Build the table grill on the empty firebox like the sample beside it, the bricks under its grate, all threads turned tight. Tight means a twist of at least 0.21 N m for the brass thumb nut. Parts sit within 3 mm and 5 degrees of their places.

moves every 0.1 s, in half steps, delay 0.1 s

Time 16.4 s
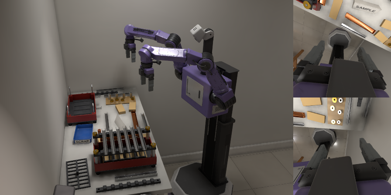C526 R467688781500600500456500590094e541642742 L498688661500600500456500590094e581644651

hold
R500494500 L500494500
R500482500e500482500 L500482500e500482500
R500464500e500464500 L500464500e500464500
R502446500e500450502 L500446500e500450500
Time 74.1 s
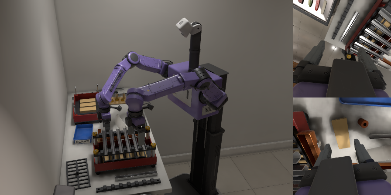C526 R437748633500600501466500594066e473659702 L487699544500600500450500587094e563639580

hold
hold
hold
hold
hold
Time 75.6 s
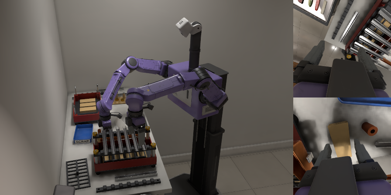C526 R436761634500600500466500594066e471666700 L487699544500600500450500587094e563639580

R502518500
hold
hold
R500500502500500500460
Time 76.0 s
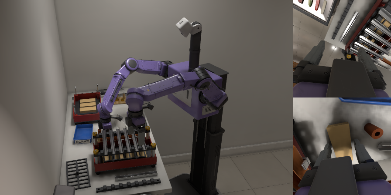C526 R437764634500600500466500594066e470669699 L487699544500600500450500587094e563639580

R500500502500500500460
R500500500500500500460
R500500500500500500490
R500500500500500500490
R500500500500500500490
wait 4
R498472502
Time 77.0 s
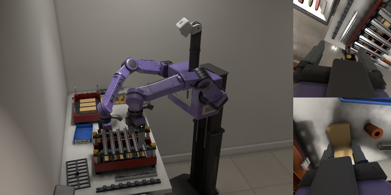C526 R437764634500600500466500594050e470669699 L487699544500600500450500587094e563639580

R495442507
R485404522500502500500e503450538
R475388543e500446555
R456392569500504500500
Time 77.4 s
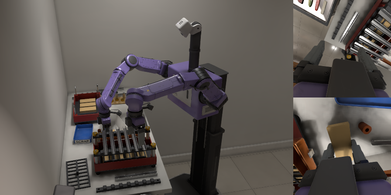C526 R435753636500600500466500594050e471664702 L487700544500600500450500587094e563639580

R443406591500506500500
R434424605500508500500
R430430608e496478579
R431434610502506500500e497488575
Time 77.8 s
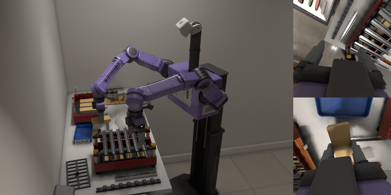C526 R425737652500600499469500595050e471655716 L487699544500600500450500587094e563639580

R431434610502506500500e497492568
R431434610500508500500e500494564
R429436611500508500500
R429438611500508500500
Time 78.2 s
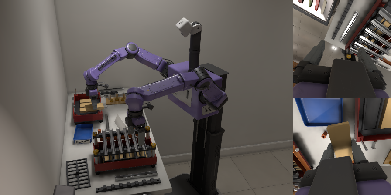C526 R412725672500600500473500596050e470653729 L487699544500600500450500587094e563639580

R429446611502508500500
R432480606500506500500
R438526598500506502500e482536529
R456578569
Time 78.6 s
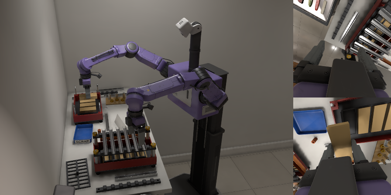C526 R400718691500600499477501597050e470654736 L487699544500600500450500587094e563639580

R476608538
R492604512
R500580502
R503542497500500500500
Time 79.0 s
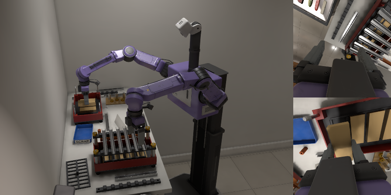C526 R395736699500600500479500598050e467662739 L486699544500600500450500587094e563639580

R504518499
hold
hold
hold
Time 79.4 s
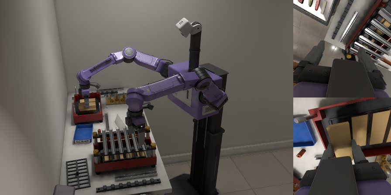C526 R395740699500600500479500598050e466664739 L487699544500600500450500587094e563639580

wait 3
R502496500
R502496498
hold
hold
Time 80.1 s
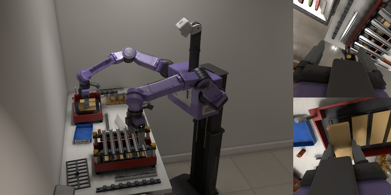C526 R395740698500600500479500598050e466664739 L487699544500600500450500587094e563639580

R502498500
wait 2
R502528502
R503558503
R503578503e487536499
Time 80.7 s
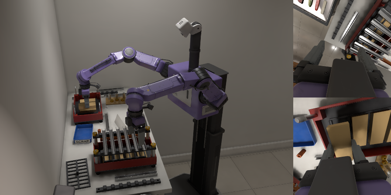C526 R396740698500600500479500598050e466664739 L487699544500600500450500587094e563639580

R498570500
R500550500
R502530500
R502518500
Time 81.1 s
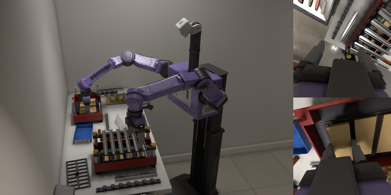C526 R396754699500600500479500598050e464670738 L486699544500600500450500587094e563639580

R502514500
R500510500
hold
R500506502500502502500
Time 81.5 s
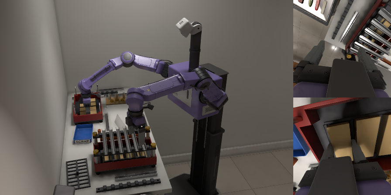C526 R396756699500600500478500598050e464671737 L487699544500600500450500587094e563639580

hold
R500504502
R500500500
R500484500
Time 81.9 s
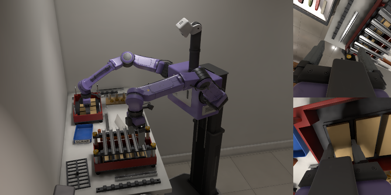C526 R396757699500600500479500598050e464671737 L487699544500600500450500587094e563639580

R500468500
R500466500
hold
R502492502
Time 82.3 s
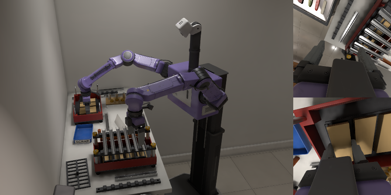C526 R396753699500600500479500598050e464669738 L487699544500600500450500587094e563639580

hold
hold
R500498500
hold
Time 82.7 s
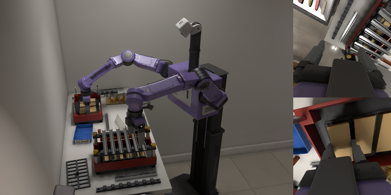C526 R396752699500600500479500598050e465669738 L487699544500600500450500587094e563639580

hold
R500506498499500504500
R500514498498500509500
R500518498498500509500
R502516500
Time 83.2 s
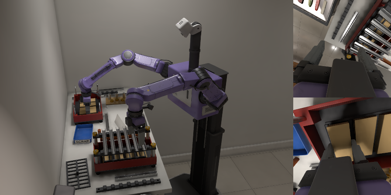C526 R395754699497600500479500598050e465668738 L487699544500600500450500587094e563639580

R502514500
R502516500
hold
R500504500
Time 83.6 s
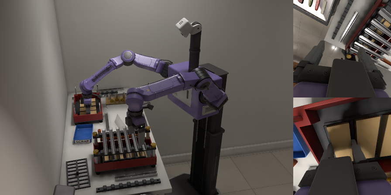C526 R396757698495600499479500598050e465669739 L487699544500600500450500587094e563639580

hold
hold
R500502500500500500510
R500502500500500500505
hold
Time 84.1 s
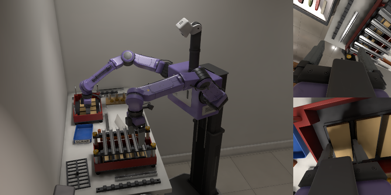C526 R396758698495600499479500598060e464669739 L487699544500600500450500587094e563639580

hold
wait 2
R502470500
R500438500e510476516
R500398500
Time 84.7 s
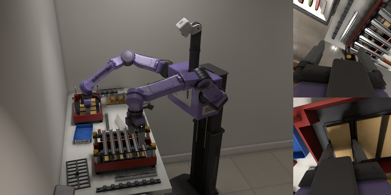C526 R396757698495600499479500598055e465669739 L487699544500600500450500587094e563639580

R502374502
R508358498500496500500
R521360495500490500500
R555386491500470498500e534450541
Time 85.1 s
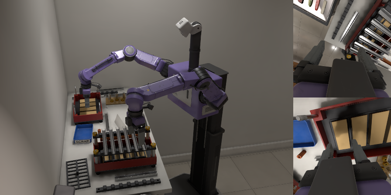C526 R396736699495600499479500598055e468660742 L487699544500600500450500587094e563639580

R593420487502452498497e539460563
R623468482501434496500e538478577
R637504479501428496500e534496576
R643530478501424496500e526510570
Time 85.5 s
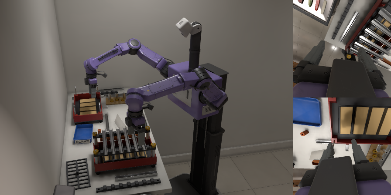C526 R410719696495600498455500589052e475652752 L487699544500600500450500587094e563639580

R643540478503424497500e522518561
R643542478503422497500e518522551
R643542478503422497496e514522542
R645540477501422496500e509520531
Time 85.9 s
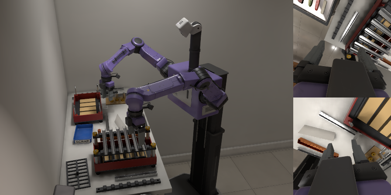C526 R435725692497600498419499559052e480655764 L487699544500600500450500587094e563639580

R643540480501424496500e505516521
R641540480502426498500e498516511
R633538482502430498500e496508499
R609530483502442498500e492504492
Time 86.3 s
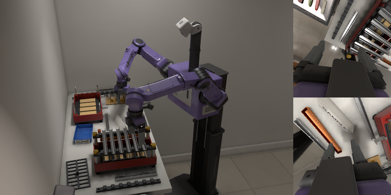C526 R460733688499600499401499515048e481658768 L487699544500600500450500587094e563639580

R579522488502456498500e491502490
R546512494502476498500
hold
hold
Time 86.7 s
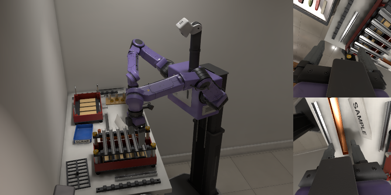C526 R476737686499600500401500485048e479658767 L487699544500600500450500587094e563639580

hold
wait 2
R500502500
hold
hold
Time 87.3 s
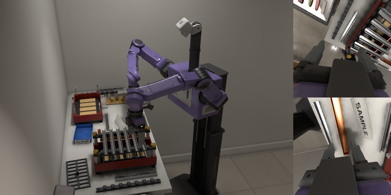C526 R477737686500600500401500484048e479658767 L487699544500600500450500587094e563639580

hold
R500524500
R500552502500498500500
R500584502
R498600502e470532476
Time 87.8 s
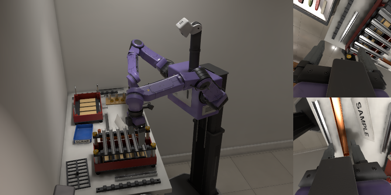C526 R477741686500600500401500484048e478659765 L487699544500600500450500587094e563639580

R498602502e469534474
R500590502e473532473
R500566500e481524478
R502544500
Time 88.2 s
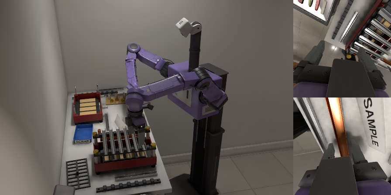C526 R477759686501600500401501483048e473665760 L487699544500600500450500587094e563639580

R500524500
R500510500
hold
hold
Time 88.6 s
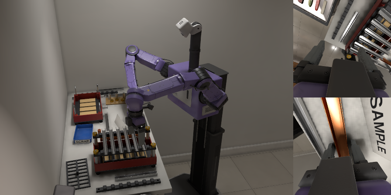C526 R477765686500600500401501483048e471667758 L487699544500600500450500587094e563639580

R500498500500500500476
hold
hold
hold
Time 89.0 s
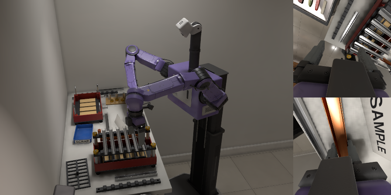C526 R477765686500600500401500483031e471667758 L487699544500600500450500587094e563639580

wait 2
R500472500500500500490
R498442500
R489402507e533476546
R479382517e542482560
R453386535
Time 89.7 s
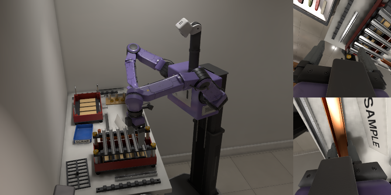C526 R476757687500600500401500484031e474664762 L487699544500600500450500587094e563639580

R426408554500498500500
R401442570
R389470579500498500500
R386488584
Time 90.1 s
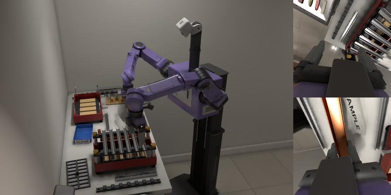C526 R464739695500600500402500483031e483667776 L487699544500600500450500587094e563639580

R384494584502498502500e518550533
R384496584502498502500
R384496584
R386496584500498502500
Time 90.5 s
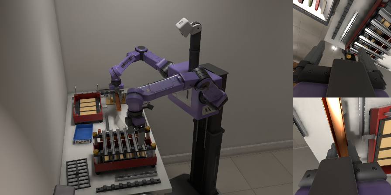C526 R444738710501600500402501481031e486676782 L487699544500600500450500587094e563639580

R389494581500498502500
R409494568
R434496550502498502500
R463496527
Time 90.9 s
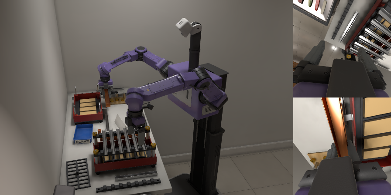C526 R424737725501600500402501480031e485676782 L487699544500600500450500587094e563639580

R484496512
hold
R500496500
hold
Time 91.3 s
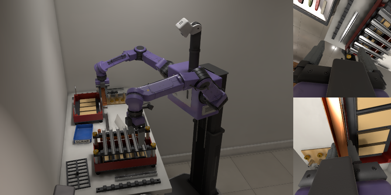C526 R419737728500600501402500479031e485675780 L487699544500600500450500587094e563639580

hold
R502516500
R502532500
R504536501
R502528502
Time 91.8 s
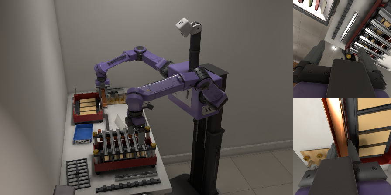C526 R419740728500600501402500479031e484675780 L487699544500600500450500587094e563639580

R502524500
R502526500
R502518500
R500508500
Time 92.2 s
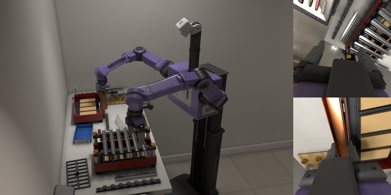C526 R419746728500600501402500479031e484676780 L487699544500600500450500587094e563639580

hold
hold
R502500500500500500510
R502500500500500500507
